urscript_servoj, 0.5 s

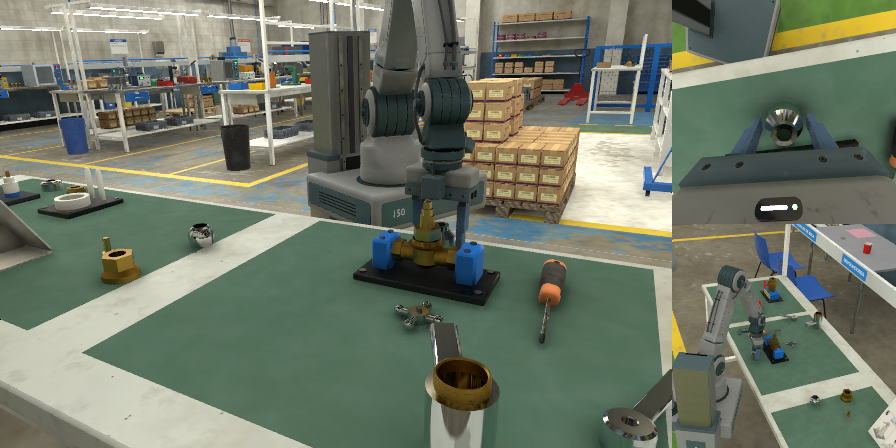R joints 24 21 -2 131 1 28 40, 393 -162 30, 0 0 -100, 92 39 0, 63. Torso joints 535. Base. Camera 964 -731 325, -80 51 -32, 54 84 -4
servoj([0.4138, 0.3717, -0.0431, 2.2842, 0.0262, 0.4887, 0.6896])
rq_move(109)
set_torso([0.535])
set_base([0.000, 0.000, 0.0000])

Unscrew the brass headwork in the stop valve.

servoj([0.2604, 0.2299, -0.2646, 2.1028, 0.0789, 0.8195, 1.4559])
set_base([0.000, 0.000, -0.0002])
